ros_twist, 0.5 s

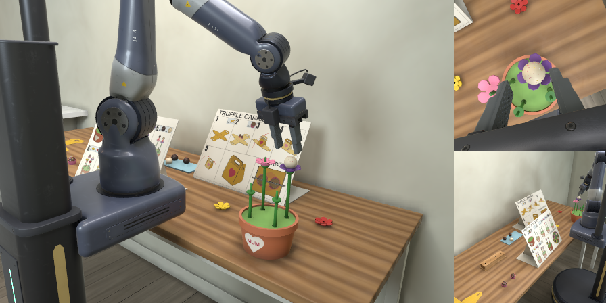R 287 -308 274, 35 -6 -93, -18 -98 0, 46. Base. Camera -422 -689 475, 75 60 -27, 63 -78 2

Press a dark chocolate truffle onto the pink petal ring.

twist: {linear: {x: 0.068, y: 0.165, z: 0.030}, angular: {x: 0.00, y: -0.02, z: 0.30}}
gripper: {position: 0.046}
cmd_vel: {linear: {x: 0.000, y: 0.000}, angular: {z: 0.000}}
